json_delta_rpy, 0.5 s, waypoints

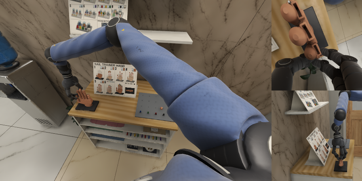R 880 139 120, -6 6 -100, -50 86 9, 0, tips 0 -14 175, 15 17 178, -15 -3 172. Head -26 43. Camera 132 -38 745, 65 -32 -69, -43 -90 0

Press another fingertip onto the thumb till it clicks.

{"arm": {"position": {"x": -1.2, "y": 0.7, "z": -14.1}, "rotation": {"roll": 0.0, "pitch": 0.1, "yaw": 0.1}, "thumb": {"thumb_x": 0.0, "thumb_y": 24.1, "thumb_z": -12.1}, "index": {"index_x": 0.0, "index_y": -24.1, "index_z": -10.2}, "middle": {"middle_x": 0.0, "middle_y": -6.7, "middle_z": -3.7}}, "head": {"pan": 0.1, "tilt": 0.0}}
